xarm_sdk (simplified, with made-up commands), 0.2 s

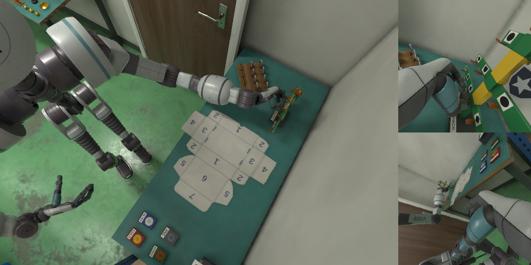R 236 -210 84, -56 83 -3, 81 53 -26, 119, tips 21 -14 152, 30 130 154, 6 130 155. L 620 848 74, 75 32 -57, 42 -91 4, 3, tips 24 -42 133, 27 -75 136, 9 -54 92. Base. Camera 739 139 1183, -26 22 -94, 67 75 0
right.set_servo_cartesian([236.3, -209.8, 84.5, -95.9, -74.8, 39.5])
right.set_gripper_position(850)
right.move_thumb(21.4, -13.6, 151.9)
right.move_index(29.9, 129.6, 153.6)
right.move_middle(5.8, 130.3, 154.5)
left.set_servo_cartesian([620.0, 847.9, 73.7, 176.4, -54.9, 27.8])
left.set_gripper_position(18)
left.move_thumb(24.1, -41.6, 132.9)
left.move_index(26.8, -74.9, 135.8)
left.move_middle(8.8, -54.2, 91.6)
base.move(0.0, 0.0, 0.0)

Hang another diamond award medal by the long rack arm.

right.set_servo_cartesian([236.0, -209.9, 84.5, -96.0, -74.8, 39.5])
right.move_thumb(21.2, -13.5, 151.9)
right.move_index(30.0, 129.5, 153.6)
right.move_middle(5.7, 130.2, 154.5)
left.set_servo_cartesian([594.3, 845.8, 82.5, 176.5, -54.4, 29.1])
left.set_gripper_position(41)
left.move_thumb(24.1, -39.4, 132.9)
left.move_index(26.8, -76.9, 134.8)
left.move_middle(8.8, -54.5, 92.9)
base.move(0.0, 0.1, 0.0)
